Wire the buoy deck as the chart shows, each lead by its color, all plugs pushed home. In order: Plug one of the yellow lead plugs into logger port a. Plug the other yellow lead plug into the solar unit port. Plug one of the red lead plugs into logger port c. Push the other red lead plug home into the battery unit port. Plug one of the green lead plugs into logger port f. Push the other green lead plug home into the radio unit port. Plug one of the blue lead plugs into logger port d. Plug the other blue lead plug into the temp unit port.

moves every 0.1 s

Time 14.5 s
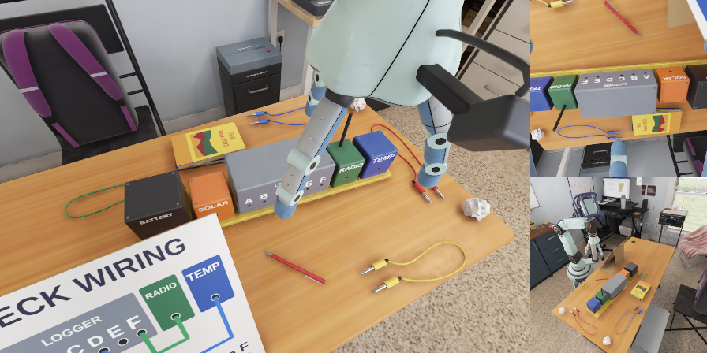C552 R518549294501600500404500530142t500418647i571541647m429541647e559507221 E516552

hold
E510506
E536520
E568538
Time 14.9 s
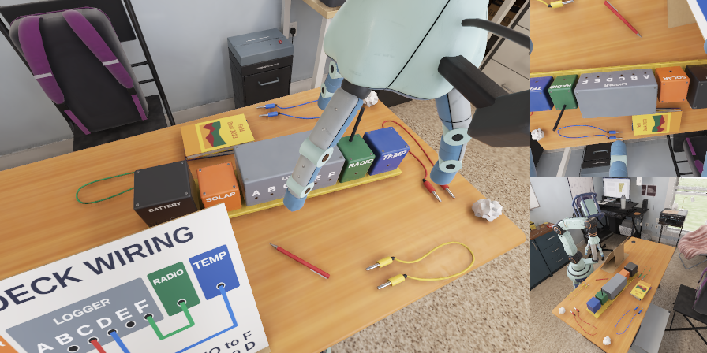C554 R523548293501600500407500537142t500418647i571541647m429541647e558507216 E521555

E591552
E595555
E577545
hold
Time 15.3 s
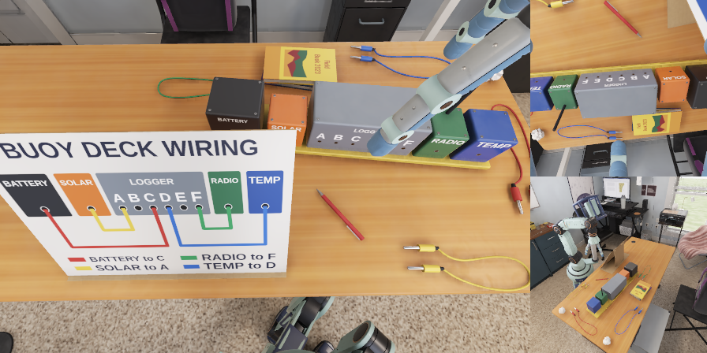C567 R543545284500600500427500568142t500418647i571541647m429541647e547503199 E542567

hold
hold
hold
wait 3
E495499
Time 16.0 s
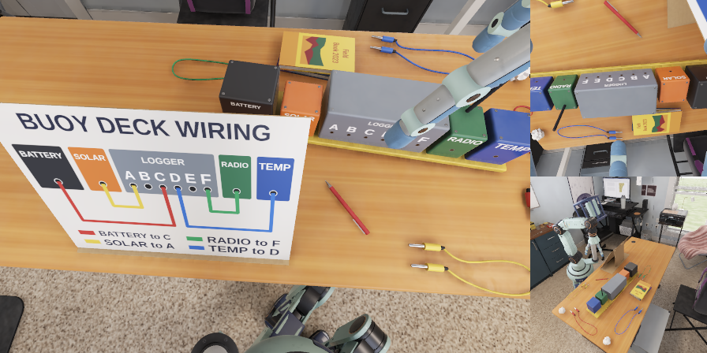C568 R545544282500600500430501571142t500418647i571541647m429541647e546503198 E545569

E474497
E443495
E416493
E405492
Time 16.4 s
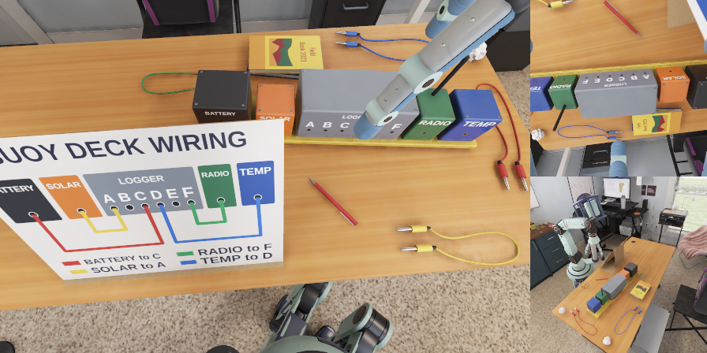C567 R536545290501600500418501557142t500418647i571541647m429541647e552503207 E534568

E418493
E447495
hold
hold
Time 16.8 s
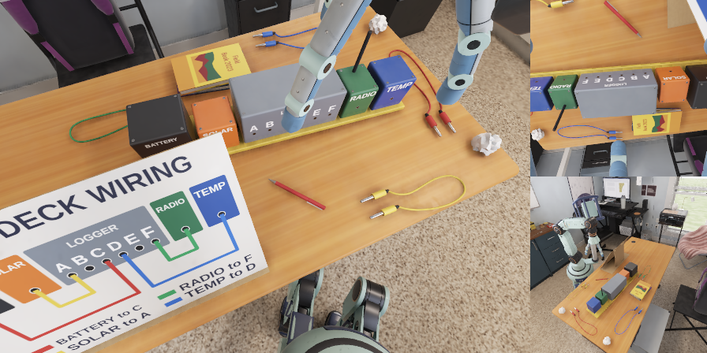C566 R519545298501600500405500532142t500418647i571541647m429541647e559504223 E518566

hold
hold
hold
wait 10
R510510499501493500500t500507500i494497500m506497500
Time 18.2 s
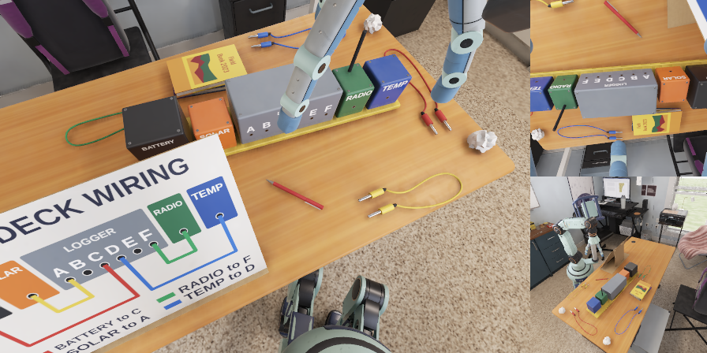C566 R519546298501600500404500529142t500418647i571541647m429541647e559504223 E517566

R521521499501486501500t500512500i490494500m510494500
R529528498501483501500t500511500i490494500m510494500
R533532498502481500500t500509499i491495499m509495499
R535535498502480501500t500506500i491495500m509495500
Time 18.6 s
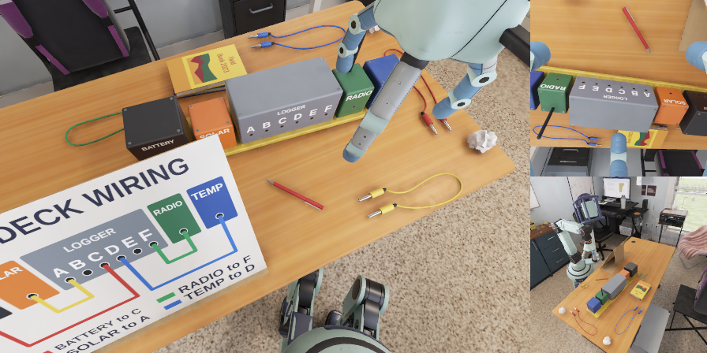C566 R532559297498600502400498503117t500433647i557533647m443533647e560503214 E517566

R537537497502479501500t500505500i490495500m510495500
R538538498502479501500t500505500i490494500m510494500
R538538498502479500500t500507500i490494500m510494500
R538538498502478500500t500508500i490494500m510494500
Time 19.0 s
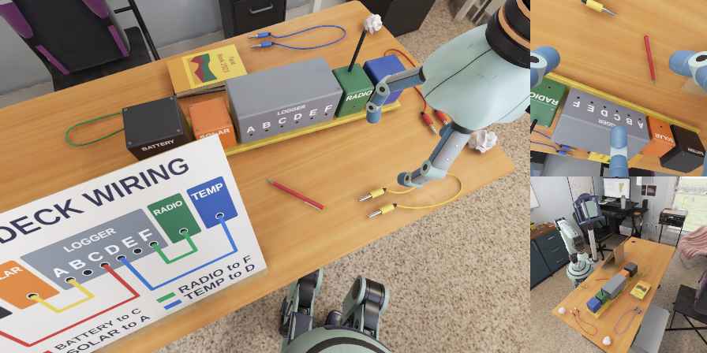C566 R549575295495600503404496471094t500440647i545526647m455526647e553502207 E517566

R537537498502479501500t500508500i490494498m510494498
R536537498501480501500t500508500i490494494m510494494
R533536499501481500500t500508500i490494490m510494490
R527532499501484500500t500509500i489494488m511494488
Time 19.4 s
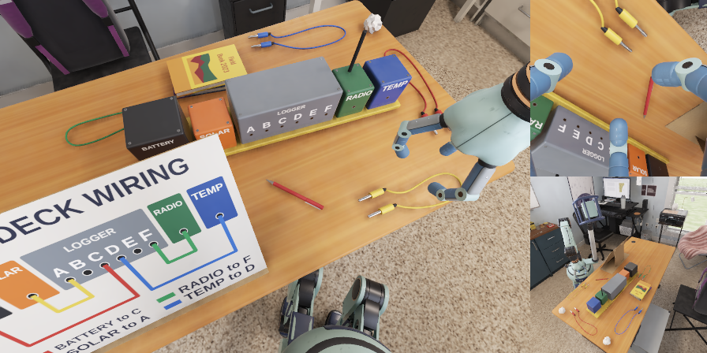C566 R563591294492600502417494444066t500451647i532518639m468518639e547502212 E517566

R520526499501487500500t500512495i490494492m510494492
R511515499t500512491i491495496m509495496
R503504500500498499500t500512488i492495499m508495499
R500500500t500512490i495497499m505497499
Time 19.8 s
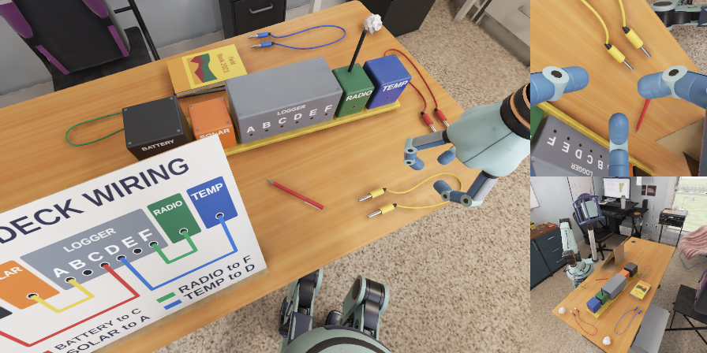C566 R567596294491600502423494437041t500465638i522513633m478513633e546502216 E517566

Ri496498499m504498499
Rt500506498
R501507499t500505500i496498500m504498500
R503518498500501500500t500505500
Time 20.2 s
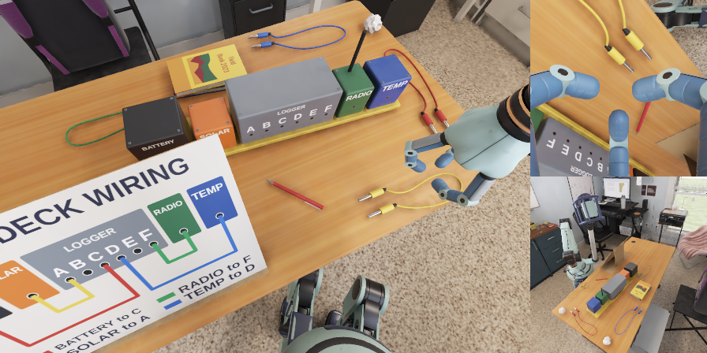C566 R568599294492600502423495437027t500475633i517510633m483510633e546502216 E517566

R504528497500502500500t500507500
R504534497
R504537497501502500500t500499500
R503538498t500502498i494497497m506497497
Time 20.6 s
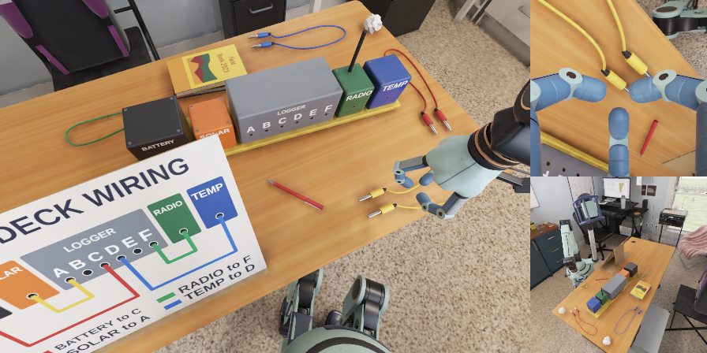C566 R569614292491600503421495439022t500479632i516509633m484509633e548503222 E517566

R502536498500501499500t500499500i499500500m500499500
R502532499t500504498i496497497m504497497
R501528499t500502501i503501501m497501501
R501524499t500501501
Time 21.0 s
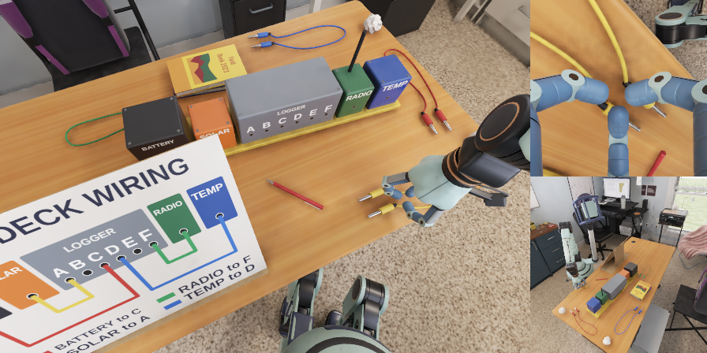C566 R570628292492600502421495439017t500482632i513508631m486508631e551504231 E517566

R500519500
R500514501m499501501
R500509500
hold
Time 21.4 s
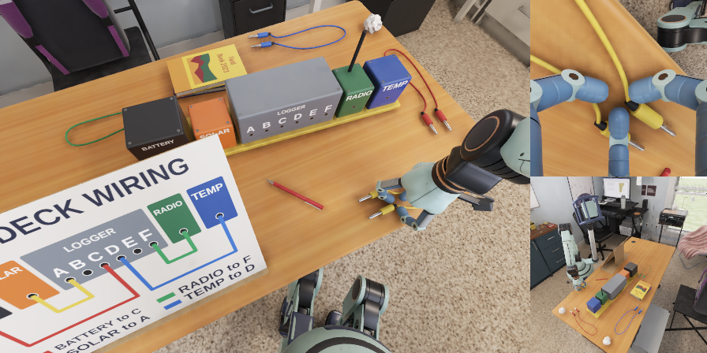C566 R570633292492600502421495439020t500482633i516509632m485509632e553505236 E517566

hold
hold
Rm499500501
R499501500
R496501498
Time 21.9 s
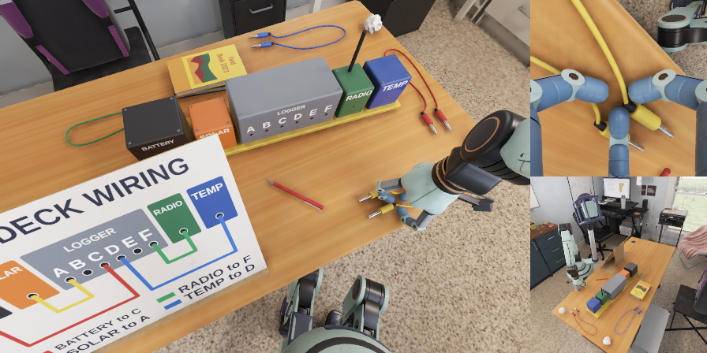C566 R570633292492600503421495439020t500482633i516509632m485509632e553505236 E517566

R495501497
R497500498
hold
hold
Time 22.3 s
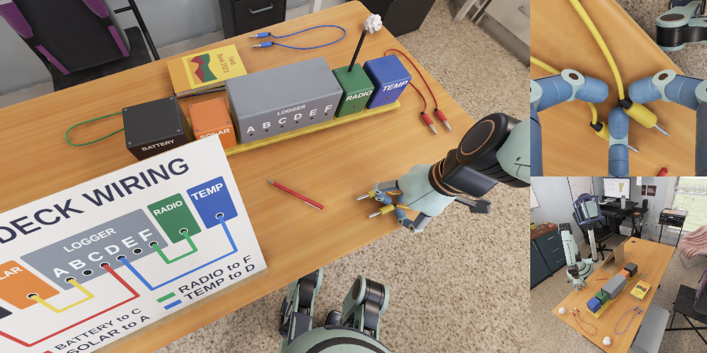C566 R569633291492600502421495439020t500482632i516509632m484509633e553505235 E517566

Ri494497501m506497501
Ri492496502m508495502
Ri487492489m514492489
Ri492495501m514492488
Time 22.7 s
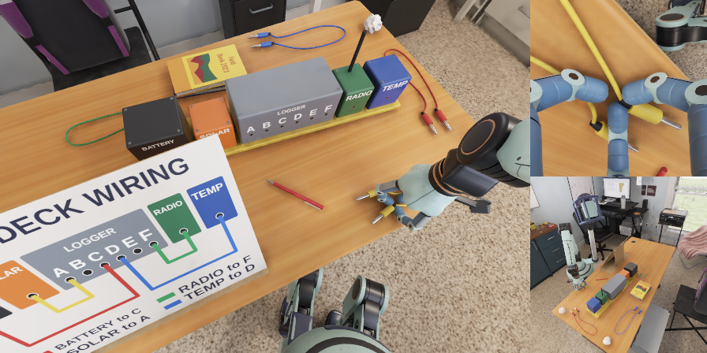C566 R569633291492600502421495439010t500482633i510505632m490504633e553505235 E517566

Ri487493490m512494490
Ri485496488
Ri485498487m510498494
Ri486499489m510500495
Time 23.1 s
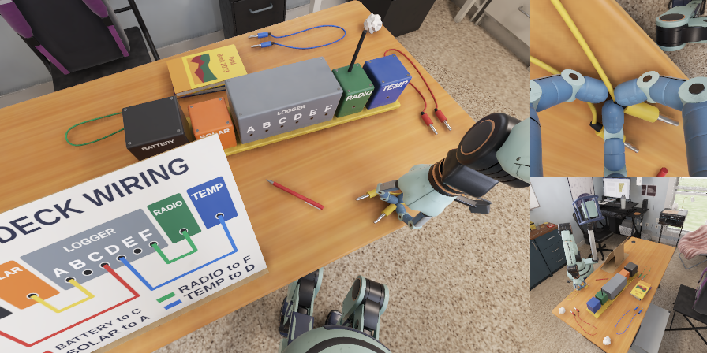C566 R569633291492600502421495439008t500482632i509500630m491499629e553505235 E517566

hold
Ri487499491
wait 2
R500492500
R499482500500501500500
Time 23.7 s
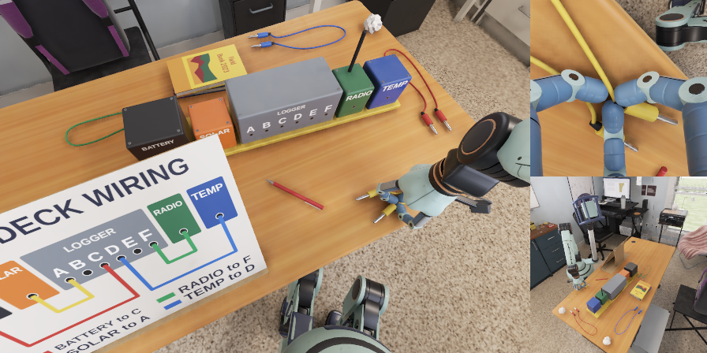C566 R569632291492600502421495439008t500482633i509500630m491500629e552505234 E517566

R499471500500502500500
R498464501500503500500
R496456501500505500500
R493450502499508501500
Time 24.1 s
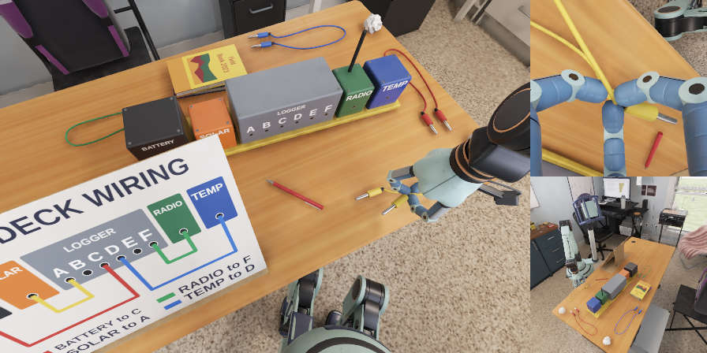C566 R568616291493600503418496444008t500482633i508500630m491500629e548503222 E517566

R486449504499514501500
R480451507498520501500
R473460510498527501500
R468472512498532501500
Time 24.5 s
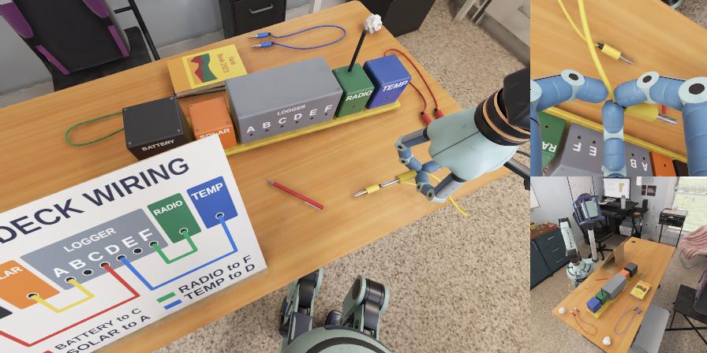C566 R559596294493600504405495470008t500482633i508500630m491500629e548502212 E517566

R466484513498533502500
R466493513498533502500
R466499514499534502500
R465504513499534503500
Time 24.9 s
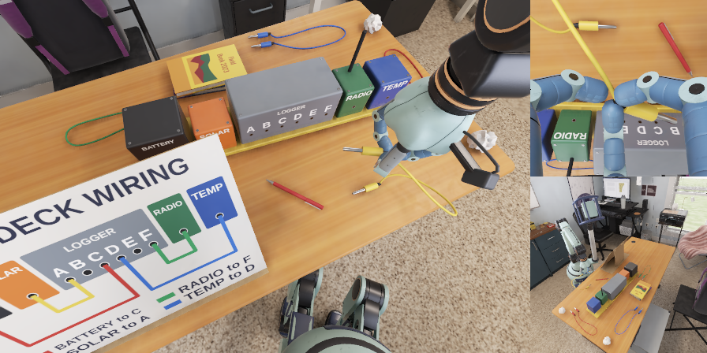C566 R545591300495600505402494520008t500482633i508500630m491500629e553502214 E517566

R465507513500534503500
R465509513500534503500
R465510513500534503500
R466512513500533503500
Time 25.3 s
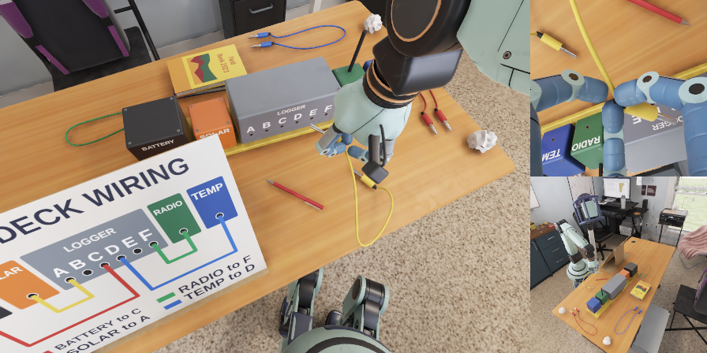C566 R531594305495600508421491560008t500482633i508500630m491500629e555503222 E517566

R468513512500532502500
R470513511500530502500
R475512509500527502500
R482511507501521502500
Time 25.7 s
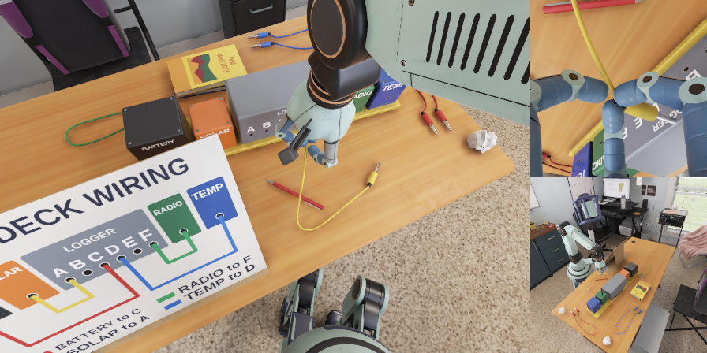C566 R517600311497599510461490592008t500482633i508500630m491500629e553504232 E517566

R491506504501512502500
R497502501
R500500500
hold
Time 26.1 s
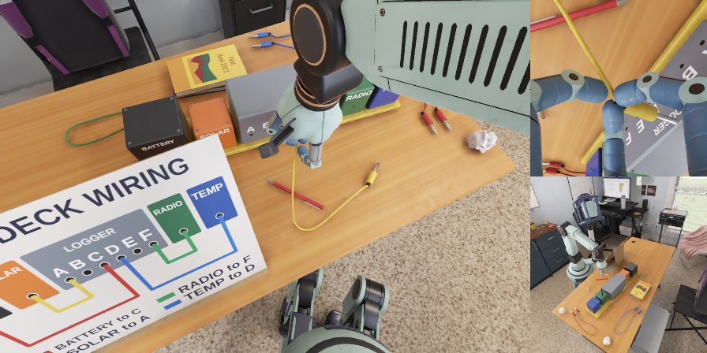C566 R514602312497599511471489595008t500482633i508500630m491500629e552505234 E517566

R499502500
R491511498
R482521495501500500500
R477526494502500500500
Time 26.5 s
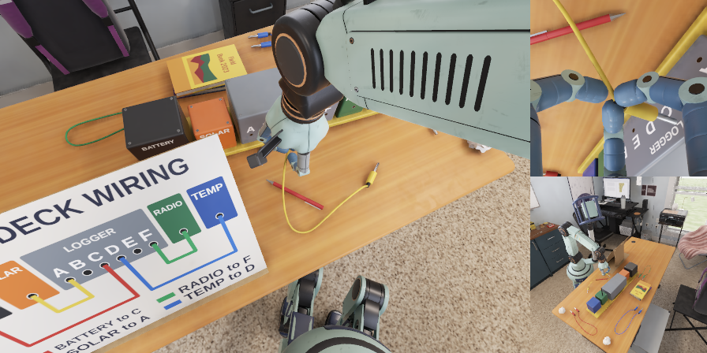C566 R509608311497599512471488595008t500482633i508500630m491500630e551505236 E517566

R477525495
R480523496501499501500
R484519497501499501500
R488515498
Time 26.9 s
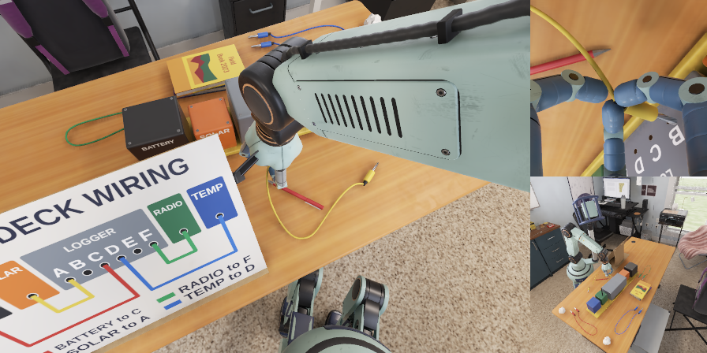C566 R501617309496599513470486594008t500482633i508500630m491500630e547507242 E517566

R490512499501500501500
R492511500
R494509501
R495506504
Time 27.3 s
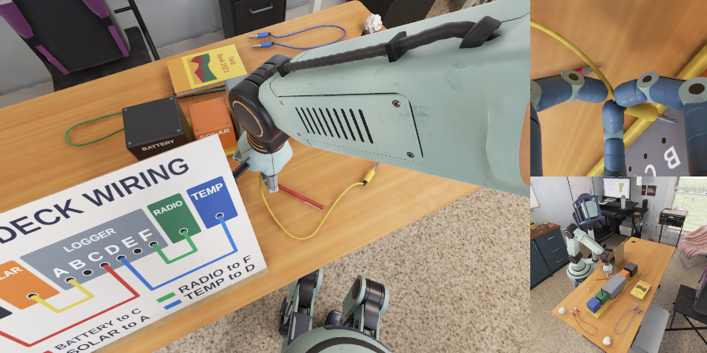C566 R498622310496599514470485594008t500482633i508500630m491500630e545508245 E517566

R496504506
R497501508
R498500508
R498500508
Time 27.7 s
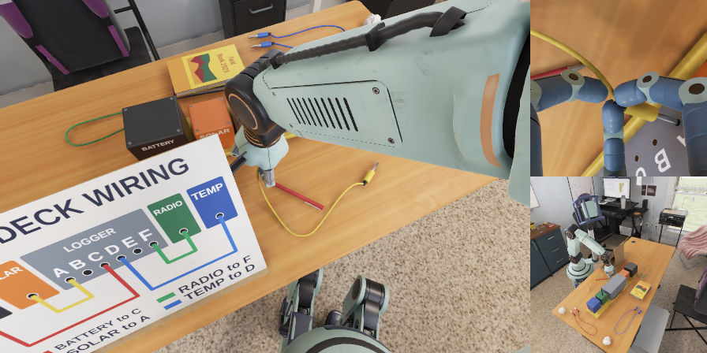C566 R496622313495599514470485594008t500482633i508500630m491500630e543509248 E517566

R498500508
R498500505
hold
hold
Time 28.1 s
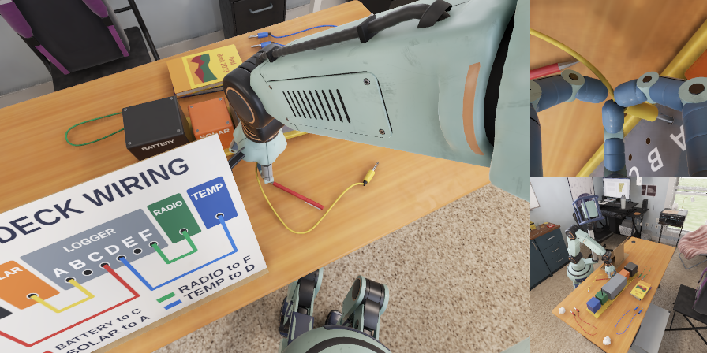C566 R496622315495599514470485594008t500482633i508500630m491500630e542510250 E517566

hold
R499500504
R498500508501500500500
R497500509
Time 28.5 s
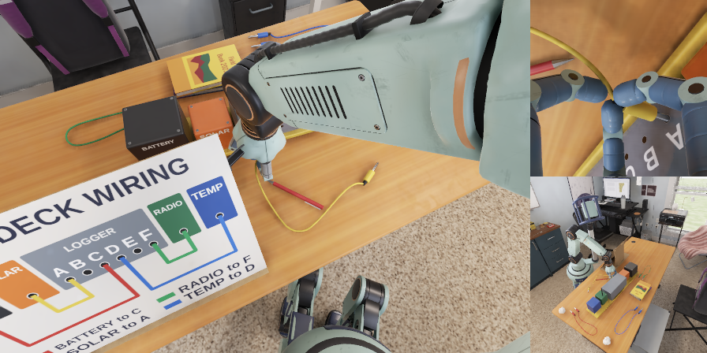C566 R495623316496599515470485594008t500481633i508499630m491499629e541510251 E517566

R496500510
R496500511
R496499512
R496500513
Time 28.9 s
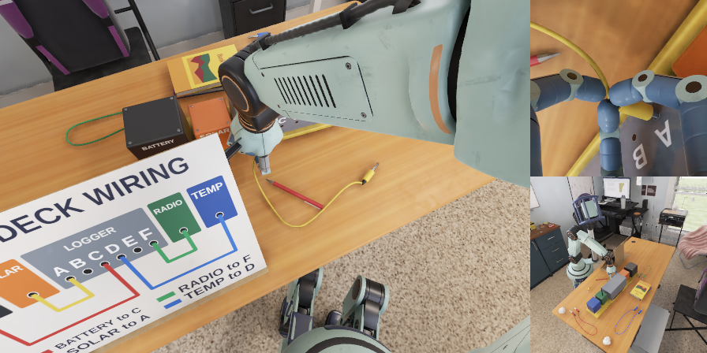C566 R494623320496599515470485594010t500481633i508496629m491496628e540511253 E517566

R496500513
R497500509
hold
hold
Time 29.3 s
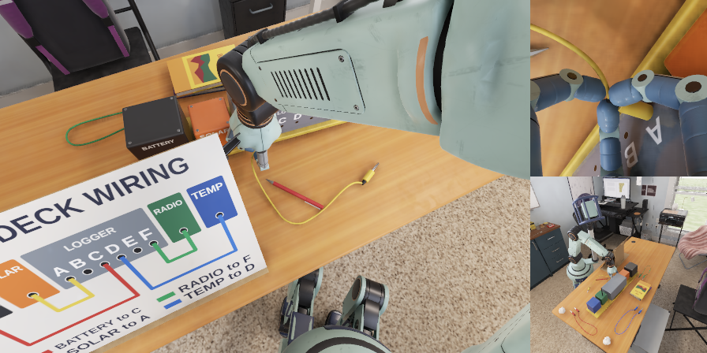C566 R494623322496599515470485594010t500480633i508496629m491495628e539512255 E517566

R499500501
R500500498
R501500496
R502500494
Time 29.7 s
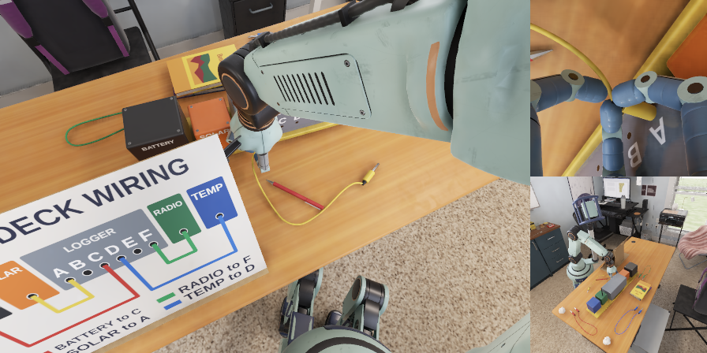C566 R494622320495599515470484594008t500481633i508500630m491499629e540512253 E517566

R501500495
hold
hold
Ri503506501m495507502
Ri510510503m491509503
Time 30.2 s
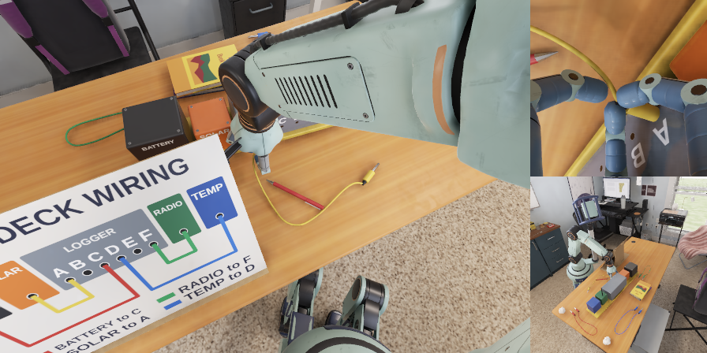C566 R494622319495599515470485594011t500482633i509504631m489504631e540511252 E517566

Ri511510503m491510503
R500499500i510508502m493508502
R501493498i503501500m498503500
R503486496500501500500i498498499m502498499
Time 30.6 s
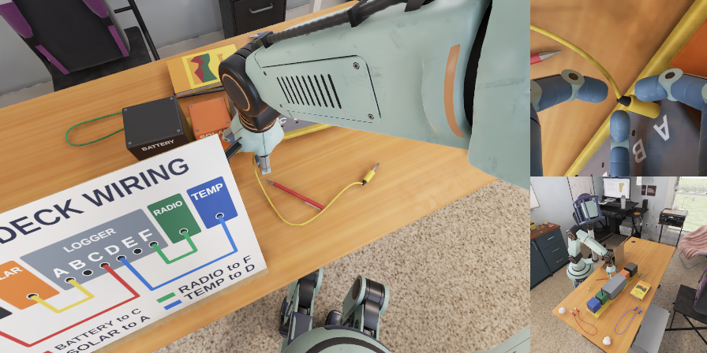C566 R495620319495599515471484594026t500482633i519512633m482512633e541511251 E517566

R510481494500505500500
R519480492499510500500i498498500
R530482490498514500500
R540485489498518499500
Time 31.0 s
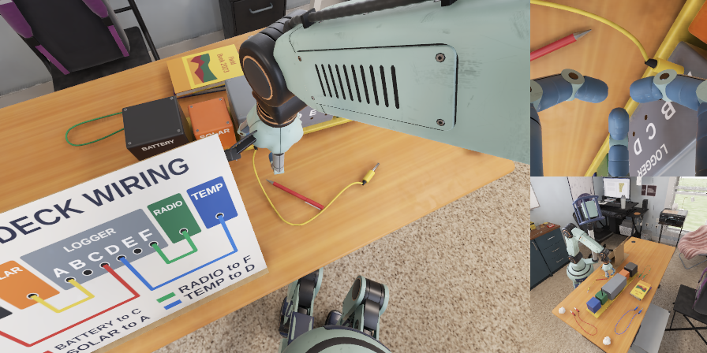C566 R505612315498599514487486598021t500482633i516509633m484509632e546507244 E517566

R547486489497521499500
R548488489497522500500
R550489488497522500500
R551490488497522499500
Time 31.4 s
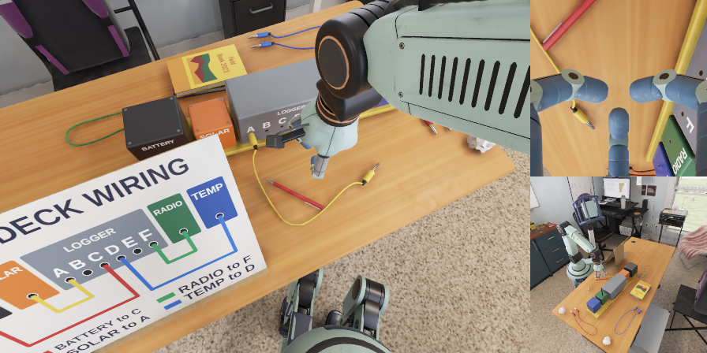C566 R526607309501599510519490598021t500482633i516509633m484509632e553504232 E517566

R549491489497522499500
R549491490498523500500
R548492490498522500500
R545495490497520500500
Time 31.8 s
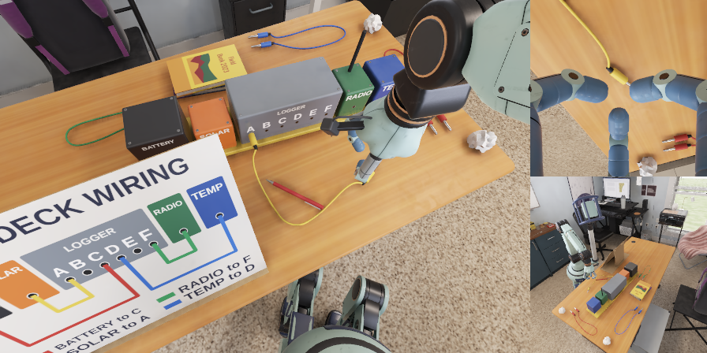C566 R547603304503600506550493586021t500482633i516509633m484509632e553503223 E517566

R537499492498518500500
R530501494499515500500
R517502497499509499500
R506501499
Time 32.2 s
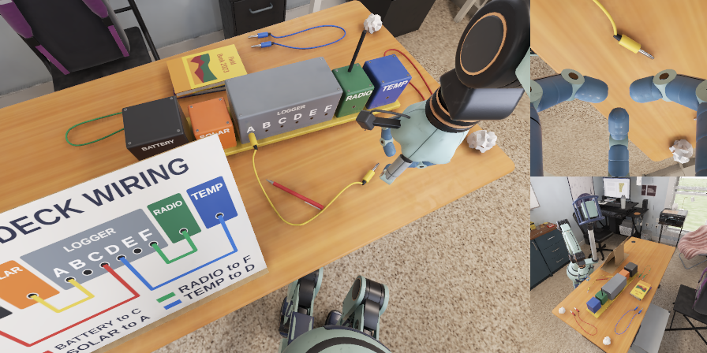C566 R557604302503600504565495576021t500482633i516509633m484509632e551503221 E517566

hold
hold
R496512500500500500500
R492525501
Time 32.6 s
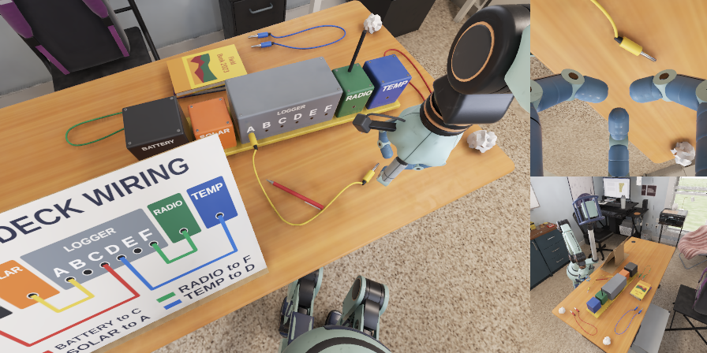C566 R556607302503600504565495576021t500482633i516509633m484509632e552503222 E517566

R491534501500501500500
R492536500
R493536500
R495533500
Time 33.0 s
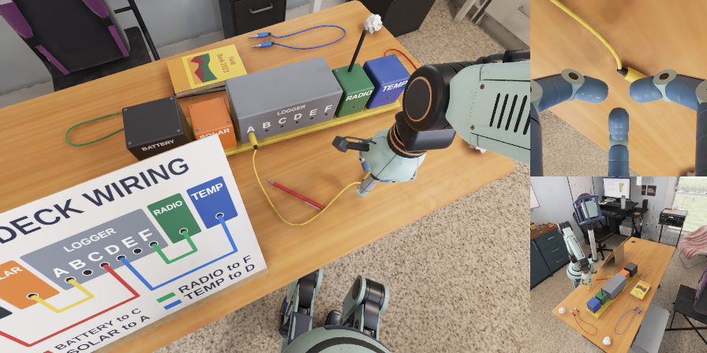C566 R553622302504600504566495575021t500482633i516509633m484509632e552504231 E517566

R498528500
R499523500
R499518500
R500513500
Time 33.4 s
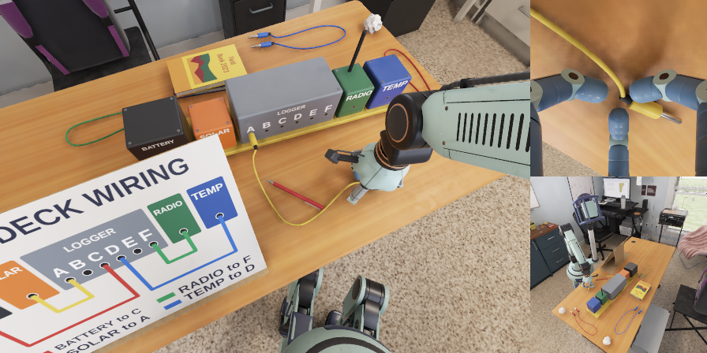C566 R552632302503600504566495575021t500482633i516509633m484509632e552506239 E517566

R500507500
hold
hold
hold
Ri492495502m508495502
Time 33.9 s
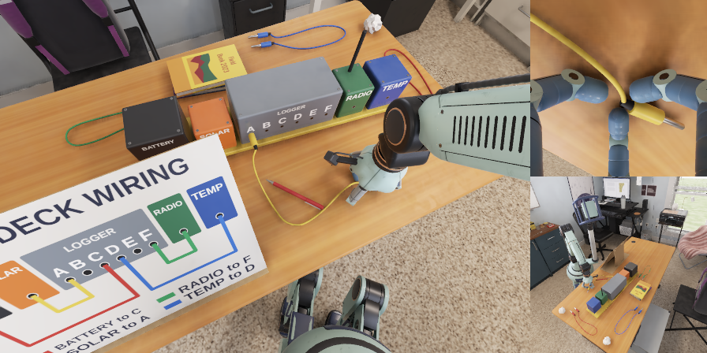C566 R553633302503600504566495575020t500482632i516509633m484509632e552507240 E517566

Ri487493492m513492491
Ri486492489m513492489
Ri487493488m513493488
Ri486495488m514496488
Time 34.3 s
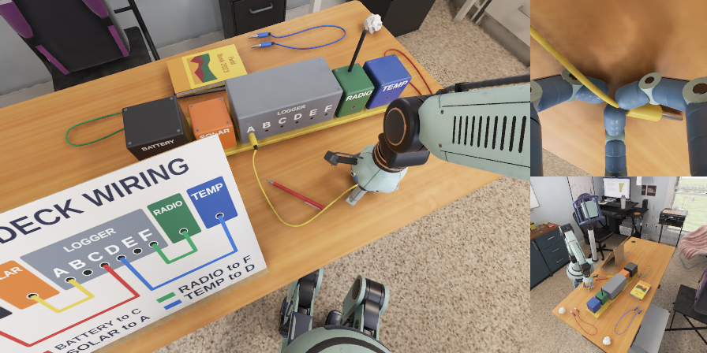C566 R553633302503600504566495575008t500482632i509501628m491501628e552507240 E517566

Ri485498487m515499487
Ri485500488m515500488
hold
hold
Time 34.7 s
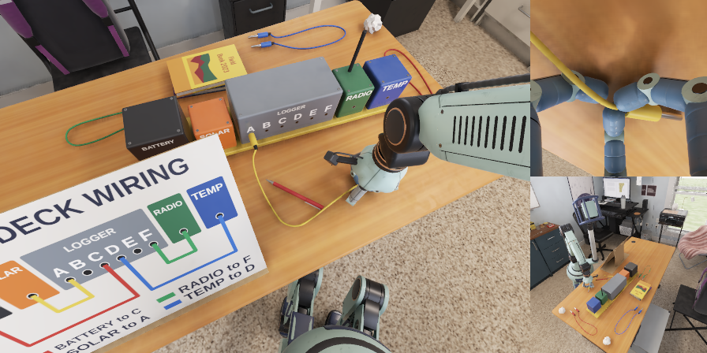C566 R553633302503600504566495575007t500482632i508501626m491501626e552507240 E517566

R500492500
R500482500
R500471500
R499463500
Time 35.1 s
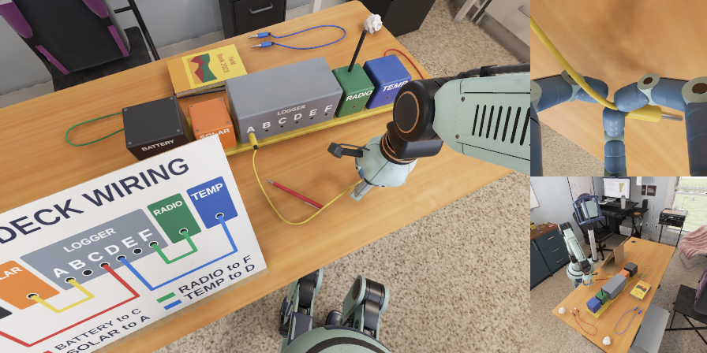C566 R552623302503600504566495575007t500482633i508501626m491501626e552505234 E517566

R498455499500499500500
R496451499501497501500
R493448499501496501500
R489447499501495501500
